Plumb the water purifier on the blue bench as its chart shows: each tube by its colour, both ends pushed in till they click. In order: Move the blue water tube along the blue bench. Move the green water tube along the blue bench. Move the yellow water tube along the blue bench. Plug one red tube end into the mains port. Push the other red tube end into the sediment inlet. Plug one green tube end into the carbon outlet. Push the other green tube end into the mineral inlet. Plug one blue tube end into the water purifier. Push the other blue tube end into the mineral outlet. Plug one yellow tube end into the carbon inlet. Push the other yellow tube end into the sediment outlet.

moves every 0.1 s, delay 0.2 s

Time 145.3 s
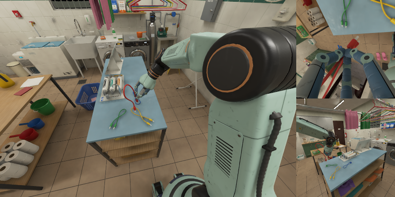C546 R485599355443581484568536436000t500493648i504502647m494508648e541518287 E488546

B501520500
B501522500
B501523499
B501525499
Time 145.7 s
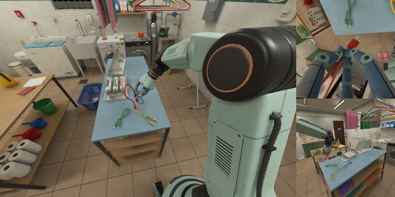C546 R485599355443581484568536436000t500493648i504502647m494508648e541518287 E488546

B502527500
B502530500
B501531500
B501532500
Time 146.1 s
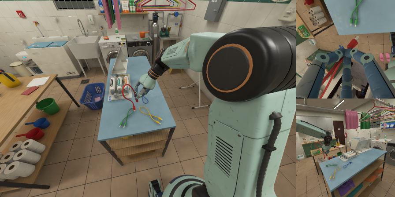C545 R485599355443581484568536436000t500493648i504502647m494508648e541518287 E488546

B502533500
B502535500
B502536500
B501537500
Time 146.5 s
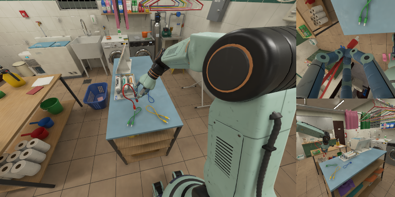C546 R485599355443581484568536436000t500493648i504502647m494508648e541518287 E488546

B501538500
B502539500
B502539499
B502539499
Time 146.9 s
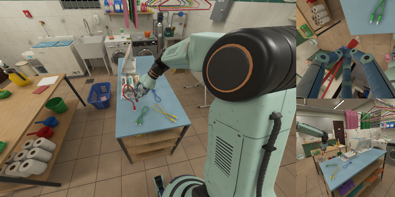C545 R485599355443581484568536436000t500493648i504502647m494508648e540518287 E488546

B502540500
B502540500
R499500500 B502541500
B502540500
